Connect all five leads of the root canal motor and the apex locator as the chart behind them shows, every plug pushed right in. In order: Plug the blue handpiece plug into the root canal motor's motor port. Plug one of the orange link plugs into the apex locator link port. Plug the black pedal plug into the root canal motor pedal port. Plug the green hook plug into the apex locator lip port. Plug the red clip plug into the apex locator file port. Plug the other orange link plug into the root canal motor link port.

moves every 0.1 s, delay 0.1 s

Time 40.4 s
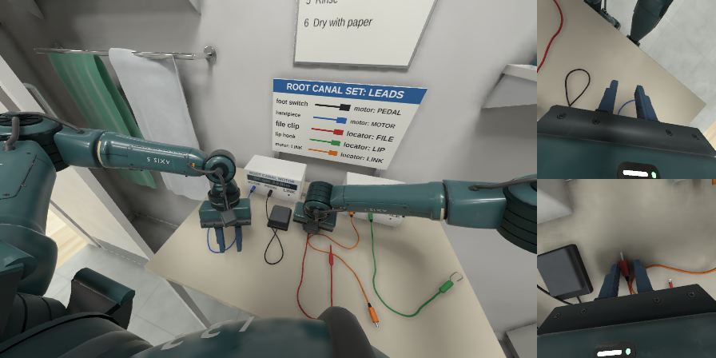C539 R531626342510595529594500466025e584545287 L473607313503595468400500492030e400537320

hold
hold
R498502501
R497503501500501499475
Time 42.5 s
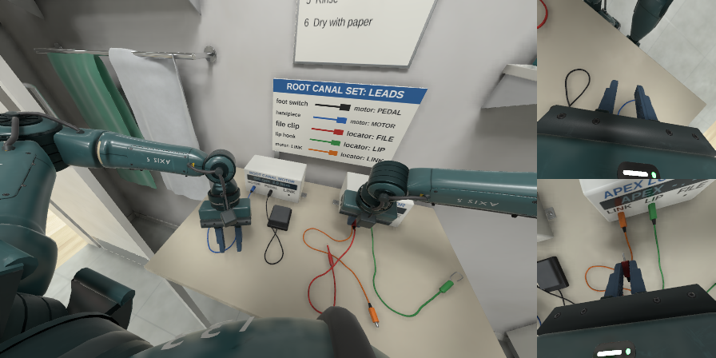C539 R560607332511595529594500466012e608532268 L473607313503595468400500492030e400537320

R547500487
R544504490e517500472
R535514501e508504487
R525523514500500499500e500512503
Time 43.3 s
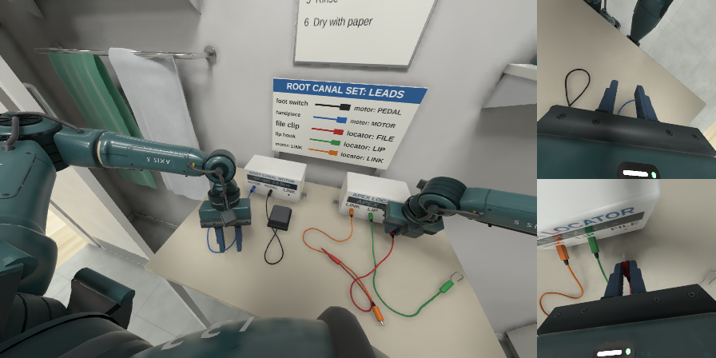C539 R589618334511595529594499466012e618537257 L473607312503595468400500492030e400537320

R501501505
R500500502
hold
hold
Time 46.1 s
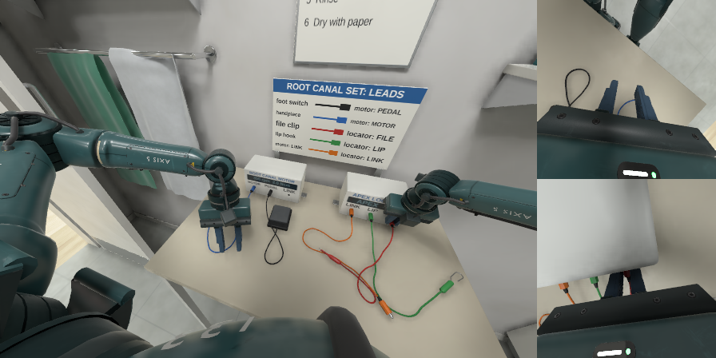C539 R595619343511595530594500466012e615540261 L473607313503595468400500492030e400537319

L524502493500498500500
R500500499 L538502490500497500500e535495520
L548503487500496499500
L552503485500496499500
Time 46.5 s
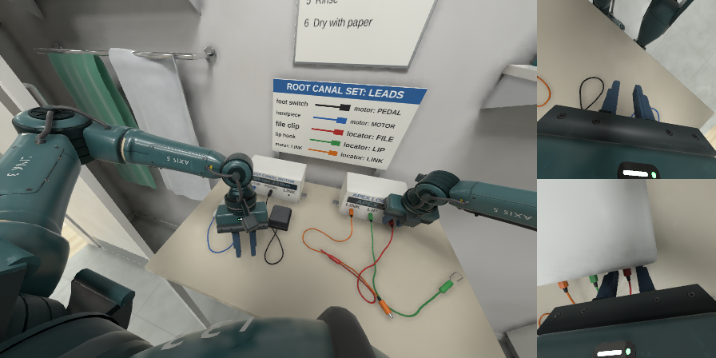C539 R595619343511595530594500466029e615540261 L485608309504595468401500489024e409536325

R500499499 L553504484500496500500
R499490497 L554503484500496500500
R499480493 L554503485500496499500
R503474483 L553503485500496499500e553501504
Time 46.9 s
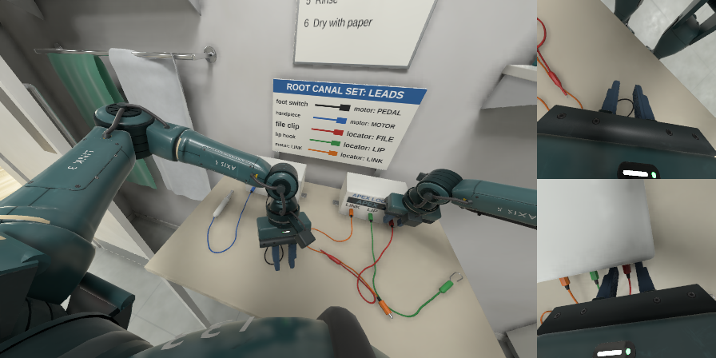C539 R595616342511595530594500466029e616539260 L509610302505595468401500483024e432537332

R511474472 L553503484500496499500
R519481464 L554503485500496499500
R525489459499500500500 L554503485500496499500
R528493456 L553503485500496499500
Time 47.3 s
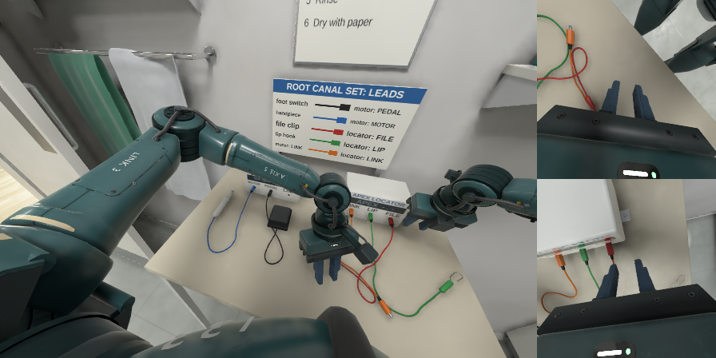C539 R601607329511595530594500466029e622534248 L532611295507595468403500477024e456539332

R528494456 L552503485500496499500
R528494456 L551503486500496500500
R528493457 L548503487500496500500
R527493458 L538503490501497499500
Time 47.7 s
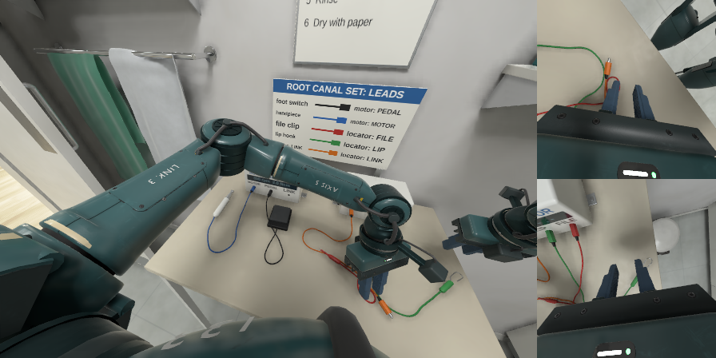C539 R613604309511595530594500466029e628536225 L555612288509594468404499472024e477542326

R525494461 L525501494501498499500
R519495471499500500500 L511501498
R512497481 L503500500
R506499491 L500500501
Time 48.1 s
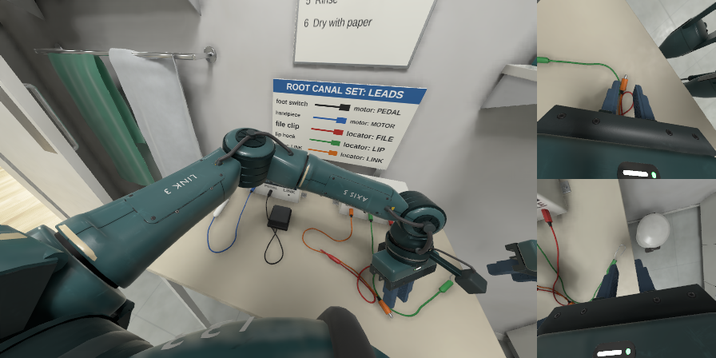C539 R622601295510595530594500467029e628540205 L564613286510595469405500469024e487544320

hold
hold
hold
L502507494
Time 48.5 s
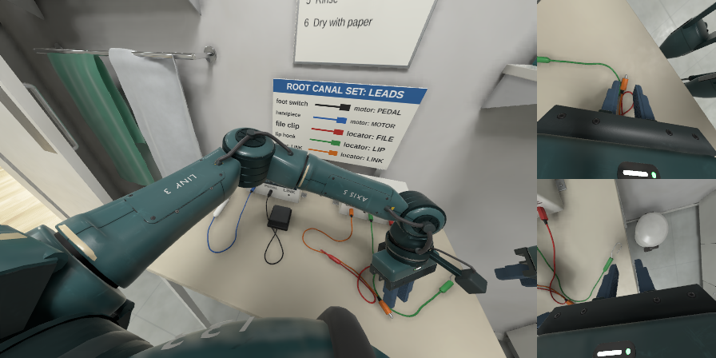C539 R623601293510595529594500467029e628541202 L564613286510595469405500469024e487544320

L503514487500501500500
L505523482500503500500
L505527482
L504524487500501500500
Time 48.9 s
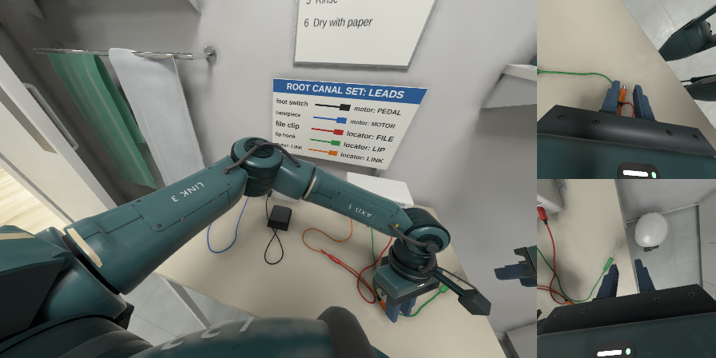C539 R623601293511595529594500466029e628541202 L566620280509595469404500472024e490547318

L501518495
L499510504
L497503510
L495501516
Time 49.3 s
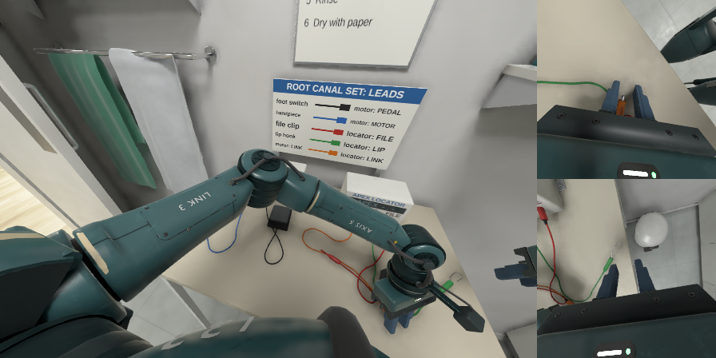C539 R623601293511595529594500466029e628541202 L566627279509594468404500472024e492552316

L495501518
L495501517
L496501514
L497501509
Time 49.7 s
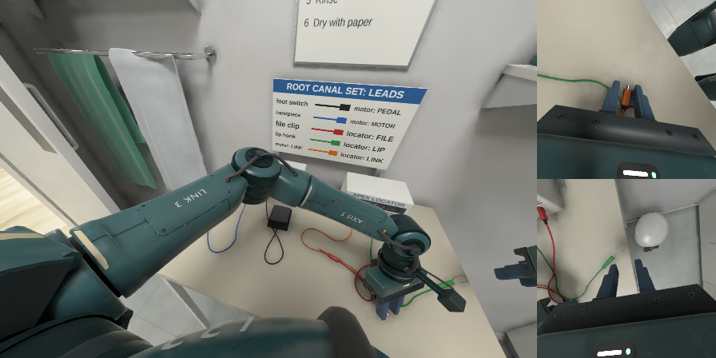C539 R623601293511595529594500466029e628541202 L564627284510594468404500472024e490552318

L499501504
hold
hold
hold
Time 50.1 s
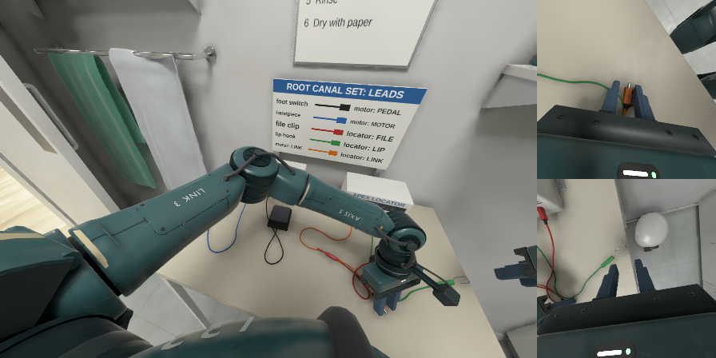C539 R623601293511595529594500466029e628541202 L564627286510594468404500472024e489552318

hold
hold
hold
L499501503501499500495
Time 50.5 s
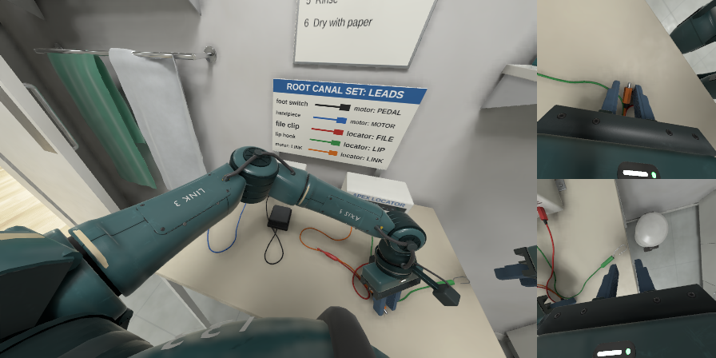C539 R623601293511595529594500466029e628541202 L564627286510594468404500472024e489552318

L498501505501498500500
L497501506502498500500
L497501505501498500500
L497501505
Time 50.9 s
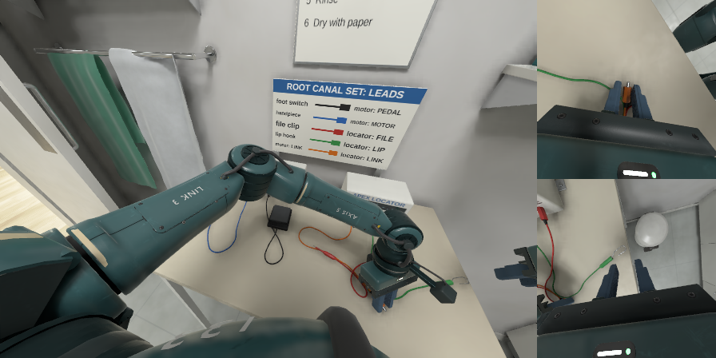C539 R623601293511595529594500466029e628541202 L563627287510595470405501469019e488551319

L497502505500499500500
L498502504
hold
L499502502501500500481
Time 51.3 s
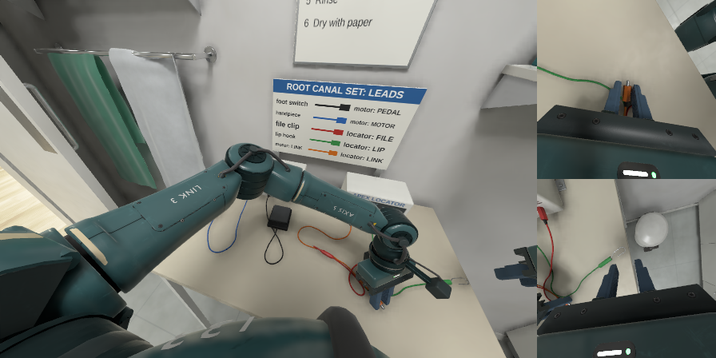C539 R623601293511595529594500466029e628541202 L562627289511595470405501468019e487551320

hold
hold
L501502501
hold
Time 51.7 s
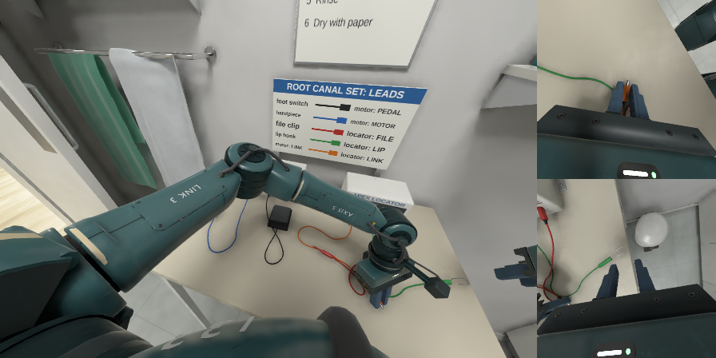C539 R624601293511595529594500466029e628541202 L562627289511595470405501468012e486551320

hold
L501491501
L501479501500502500500
L496470503500509500500
L490469508500518501500
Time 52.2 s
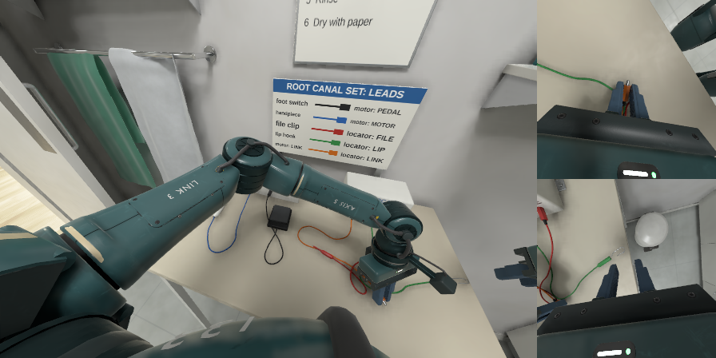C539 R623601293510595529594500466029e627541202 L562621289510595470404501471012e486548320

L485479513500526501500
L482493516500532501500
L481499518500534501500
L481499519500535501500
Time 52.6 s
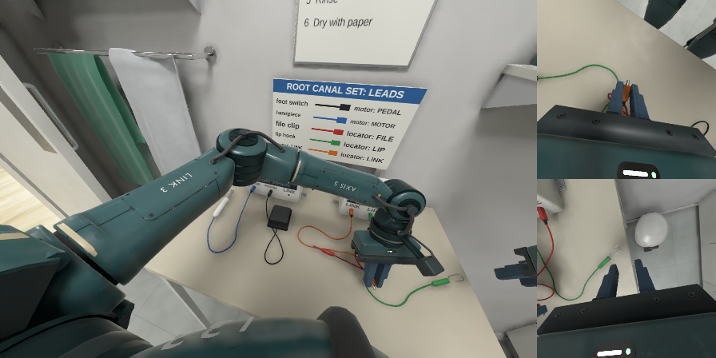C539 R623601293511595529594500466029e628541202 L555614295497595469401500512012e484545322

L481499519500535501500
L481499519501535501500
L481499520501535501500
L482499520500535501500
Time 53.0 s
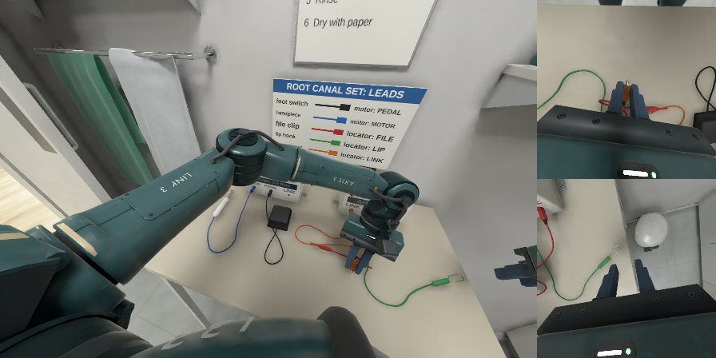C539 R623601293511595529594500466029e628541202 L545613305479595477425499566012e484544322

L482499521500535501500
L482499521501534501500
L483499520500534500500
L483499520500535500500
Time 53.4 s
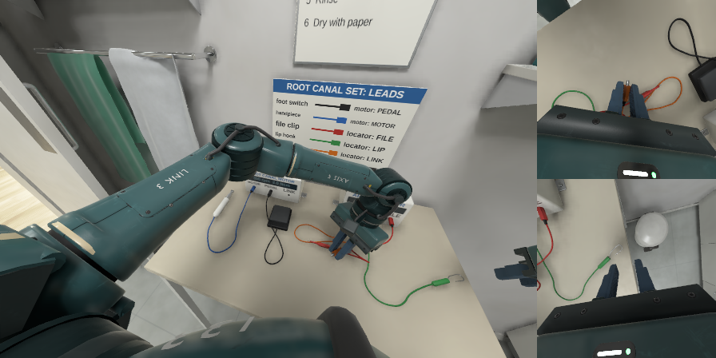C539 R623601293511595529594500466029e628541202 L539613313471595489462499592012e482543323

L483499521500535501500
L484499521500535501500
L485499521500534501500
L485499520500534500500
